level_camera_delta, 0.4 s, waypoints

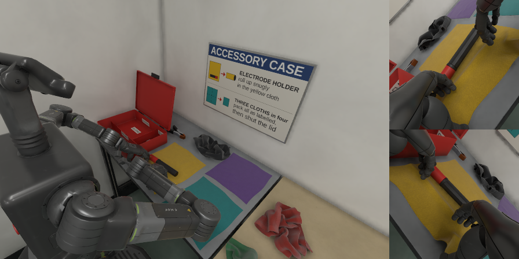R -155 723 622, 1 100 1, 43 -1 90, 66, tips 15 6 124, 21 87 125, 4 88 125, -13 88 122, -27 86 110. L -267 738 754, 2 100 1, -91 2 -41, 69, tips 15 -5 124, 21 -88 126, 4 -89 126, -13 -89 122, -27 -91 108. Base. Camera 1559, 3 55 83, 100 -5 0

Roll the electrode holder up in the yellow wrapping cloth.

R501517500499500501501t499499500i500500500m499500500r500500501l499504499 L501503500499500500501t500500500i500500500m500500500r500500500l500500500 B500500500
